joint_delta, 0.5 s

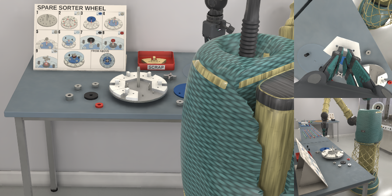R joints 166 32 -3 126 -46 -46 24, 549 -390 180, -1 -1 -100, 1 100 -1, 11. Torso joints 618. Base. Camera -723 932 958, 69 -54 -47, -61 -79 2

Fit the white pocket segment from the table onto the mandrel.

R392550711484414424096489 B500500500
